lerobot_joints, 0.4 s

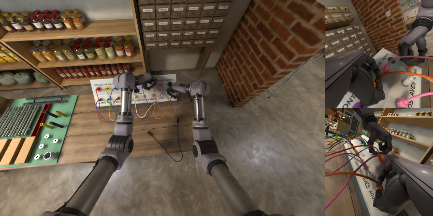R joints 38 -5 72 46 -80 -42, 640 -57 907, 0 41 -91, 59 74 33, 0, tips 15 35 108, 21 53 107, 5 44 71, -11 40 63, -27 38 56. L joints 42 -7 71 39 -75 -33, 685 60 954, 8 -40 -91, -71 62 -34, 0, tips 15 -34 108, 21 -53 107, 5 -44 71, -11 -40 63, -27 -38 57. Torso joints 445. Base. Head 0 63. Camera 222 0 1538, 45 0 -89, 0 -100 0
{"right_j1.pos": 37.8, "right_j2.pos": -5.0, "right_j3.pos": 72.3, "right_j4.pos": 46.1, "right_j5.pos": -80.0, "right_j6.pos": -42.3, "right_grip.pos": 0, "right_thumb_x.pos": 14.7, "right_thumb_y.pos": 34.9, "right_thumb_z.pos": 108.3, "right_index_x.pos": 21.4, "right_index_y.pos": 52.8, "right_index_z.pos": 107.2, "right_middle_x.pos": 5.0, "right_middle_y.pos": 43.9, "right_middle_z.pos": 70.5, "right_ring_x.pos": -11.4, "right_ring_y.pos": 40.1, "right_ring_z.pos": 62.6, "right_little_x.pos": -27.1, "right_little_y.pos": 37.5, "right_little_z.pos": 56.1, "left_j1.pos": 42.5, "left_j2.pos": -6.6, "left_j3.pos": 71.5, "left_j4.pos": 38.7, "left_j5.pos": -74.9, "left_j6.pos": -32.6, "left_grip.pos": 0, "left_thumb_x.pos": 15.1, "left_thumb_y.pos": -33.6, "left_thumb_z.pos": 108.4, "left_index_x.pos": 21.5, "left_index_y.pos": -53.2, "left_index_z.pos": 107.2, "left_middle_x.pos": 5.0, "left_middle_y.pos": -43.6, "left_middle_z.pos": 71.4, "left_ring_x.pos": -11.4, "left_ring_y.pos": -40.1, "left_ring_z.pos": 62.9, "left_little_x.pos": -27.1, "left_little_y.pos": -37.7, "left_little_z.pos": 57.0, "t1.pos": 444.9, "forward.pos": 0.0, "left.pos": 0.0, "turn_left.pos": 0.0, "pan.pos": -0.1, "tilt.pos": 62.9}

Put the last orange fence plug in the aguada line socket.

{"right_j1.pos": 40.1, "right_j2.pos": -4.9, "right_j3.pos": 66.8, "right_j4.pos": 46.5, "right_j5.pos": -77.4, "right_j6.pos": -44.5, "right_grip.pos": 0, "right_thumb_x.pos": 16.8, "right_thumb_y.pos": 42.7, "right_thumb_z.pos": 105.4, "right_index_x.pos": 21.4, "right_index_y.pos": 49.2, "right_index_z.pos": 106.1, "right_middle_x.pos": 5.0, "right_middle_y.pos": 43.9, "right_middle_z.pos": 66.4, "right_ring_x.pos": -11.4, "right_ring_y.pos": 41.1, "right_ring_z.pos": 57.6, "right_little_x.pos": -27.1, "right_little_y.pos": 37.7, "right_little_z.pos": 53.5, "left_j1.pos": 44.4, "left_j2.pos": -6.1, "left_j3.pos": 66.7, "left_j4.pos": 39.6, "left_j5.pos": -72.5, "left_j6.pos": -34.5, "left_grip.pos": 0, "left_thumb_x.pos": 17.1, "left_thumb_y.pos": -46.0, "left_thumb_z.pos": 102.2, "left_index_x.pos": 20.4, "left_index_y.pos": -43.7, "left_index_z.pos": 102.7, "left_middle_x.pos": 5.0, "left_middle_y.pos": -43.6, "left_middle_z.pos": 66.3, "left_ring_x.pos": -11.4, "left_ring_y.pos": -40.1, "left_ring_z.pos": 58.9, "left_little_x.pos": -27.1, "left_little_y.pos": -37.7, "left_little_z.pos": 54.2, "t1.pos": 443.5, "forward.pos": -0.2, "left.pos": 0.0, "turn_left.pos": 0.0, "pan.pos": -0.1, "tilt.pos": 62.9}
